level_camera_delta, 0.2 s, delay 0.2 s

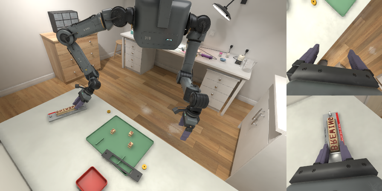R -423 741 744, -61 67 -42, -58 -2 82, 36. L 272 603 468, -11 99 -8, 14 10 98, 94. Base. Camera 1580, 6 63 78, 100 -10 0

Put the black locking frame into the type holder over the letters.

R518474478499488501522 B500500500
